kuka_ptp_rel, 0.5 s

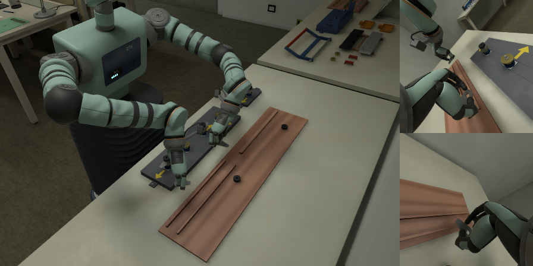R joints 106 57 -104 104 95 -100 157, 566 -230 76, 1 0 -100, 62 -78 1, 8, tips 15 24 91, 15 52 92, 5 37 53. L joints 77 29 -50 76 111 -82 -14, 556 -21 77, 1 0 -100, -2 100 0, 11, tips 14 -22 91, 14 -55 92, 5 -37 53. Torso joints 181. Base. Camera 991 -681 795, -47 60 -65, 81 58 -5

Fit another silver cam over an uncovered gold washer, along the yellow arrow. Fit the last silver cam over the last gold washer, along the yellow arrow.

R: PTP_REL {A1 -5.76, A2 8.20, A3 6.36, A4 16.30, A5 -22.25, A6 18.50, A7 -32.74}
R: GRIP(0.0)
L: PTP_REL {A1 -6.26, A2 10.77, A3 1.47, A4 15.73, A5 0.65, A6 0.49, A7 4.39}
L: GRIP(0.0)
